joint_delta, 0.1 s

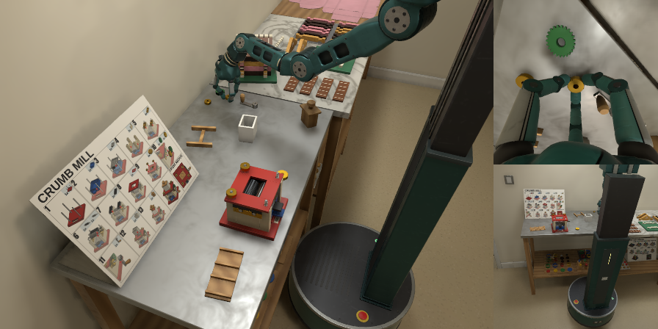R joints 19 43 52 22 -60 145, 642 -160 881, 0 0 -100, -98 -18 0, 21, tips 0 -19 152, 18 10 152, -15 9 152. Torso joints 717. Base. Camera 89 965 1700, 28 -67 -69, -92 -39 0

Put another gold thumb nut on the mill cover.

R500500500500500500485t500509496i490494495m510494494 T505
